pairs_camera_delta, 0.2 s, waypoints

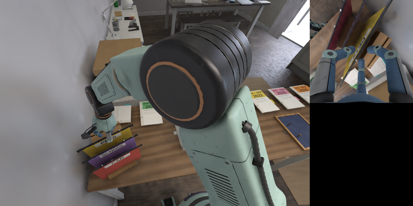R -220 147 601, -18 70 69, -51 -66 55, 33, tips 0 -25 147, 21 12 147, -21 12 146. Base. Camera 1538, 0 -64 -77

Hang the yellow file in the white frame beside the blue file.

position x=-1 y=+10 z=+11 grip=+1 thumb thumb_x=+0 thumb_y=+0 thumb_z=+0 index index_x=+0 index_y=+0 index_z=+0 middle middle_x=+0 middle_y=+0 middle_z=+0 | base forward=+0 left=+0 turn_left=+0.0
